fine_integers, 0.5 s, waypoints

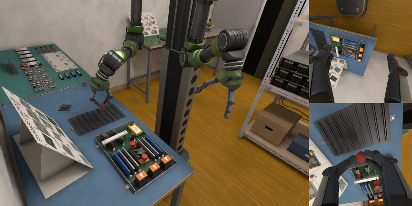R 465 -41 133, 0 -1 -100, -95 32 -1, 16, tips 0 -17 145, 12 16 147, -12 16 147. L 258 434 304, 18 -26 -95, 4 97 -25, 126, tips 0 75 146, 12 -74 147, -12 -74 146. Base. Camera 872 681 702, -62 -55 -57, -70 71 7
46525,-4121,13342,18335,-25490,154,1621,0,-1747,14519,1151,1571,14684,-1151,1597,14651,25786,43395,30413,301,29266,-3830,12610,0,7543,14575,1152,-7411,14654,-1151,-7379,14639,0,0,0

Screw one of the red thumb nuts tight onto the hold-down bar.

45866,10076,14382,24121,-20127,99,179,0,-841,14210,1151,765,14412,-1152,989,14450,25778,43420,30402,301,29259,-3841,12610,0,7536,14580,1151,-7408,14629,-1151,-7374,14645,2,2,1
